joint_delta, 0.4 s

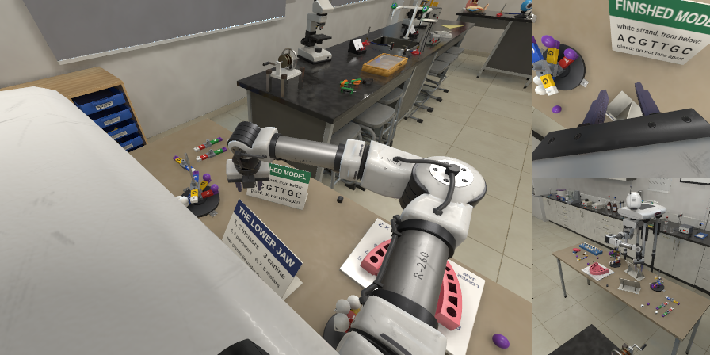R joints 0 99 -92 109 -99 76 64, 555 440 157, 20 23 -95, 75 -66 -1, 48. Torso joints 683. Base. Head 44 43. Camera 230 57 660, 53 51 -68, 69 -72 0

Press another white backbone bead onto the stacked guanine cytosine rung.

R655502514558522489429500 B500500500
